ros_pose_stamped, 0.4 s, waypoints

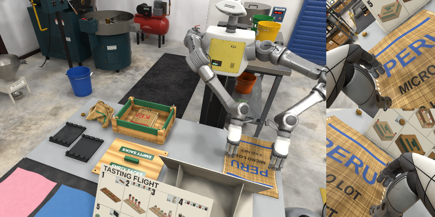R 650 161 40, 2 0 -100, 100 -3 2, 50, tips 13 18 134, 24 84 135, 6 84 135, -12 84 131. L 657 360 40, 2 0 -100, -100 3 -2, 49, tips 13 -18 134, 25 -84 135, 7 -83 135, -12 -85 131. Base. Camera 1537 53 918, -76 -25 -60, -33 94 2
right_pose: {position: {x: 0.6503, y: 0.1611, z: 0.0396}, orientation: {x: 0.719, y: 0.695, z: 0.007, w: 0.007}}
right_gripper: {position: 0.0499}
right_thumb: {thumb_x: 0.0132, thumb_y: 0.0178, thumb_z: 0.1343}
right_index: {index_x: 0.0245, index_y: 0.0841, index_z: 0.1349}
right_middle: {middle_x: 0.0061, middle_y: 0.0837, middle_z: 0.1349}
right_ring: {ring_x: -0.0116, ring_y: 0.0839, ring_z: 0.1313}
left_pose: {position: {x: 0.6573, y: 0.3600, z: 0.0398}, orientation: {x: -0.697, y: 0.717, z: -0.006, w: 0.006}}
left_gripper: {position: 0.0495}
left_thumb: {thumb_x: 0.0132, thumb_y: -0.0180, thumb_z: 0.1340}
left_index: {index_x: 0.0248, index_y: -0.0838, index_z: 0.1354}
left_middle: {middle_x: 0.0068, middle_y: -0.0835, middle_z: 0.1354}
left_ring: {ring_x: -0.0116, ring_y: -0.0846, ring_z: 0.1312}
base: {forward: 0.0000, left: 0.0000, turn_left: 0.000}

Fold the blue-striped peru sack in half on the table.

right_pose: {position: {x: 0.6504, y: 0.1604, z: 0.0181}, orientation: {x: 0.719, y: 0.695, z: 0.007, w: 0.007}}
right_gripper: {position: 0.0503}
right_thumb: {thumb_x: 0.0127, thumb_y: 0.0173, thumb_z: 0.1336}
right_index: {index_x: 0.0248, index_y: 0.0837, index_z: 0.1347}
right_middle: {middle_x: 0.0068, middle_y: 0.0844, middle_z: 0.1347}
right_ring: {ring_x: -0.0115, ring_y: 0.0839, ring_z: 0.1318}
left_pose: {position: {x: 0.6571, y: 0.3591, z: 0.0187}, orientation: {x: -0.694, y: 0.720, z: -0.006, w: 0.005}}
left_gripper: {position: 0.0496}
left_thumb: {thumb_x: 0.0129, thumb_y: -0.0172, thumb_z: 0.1342}
left_index: {index_x: 0.0247, index_y: -0.0841, index_z: 0.1353}
left_middle: {middle_x: 0.0069, middle_y: -0.0834, middle_z: 0.1348}
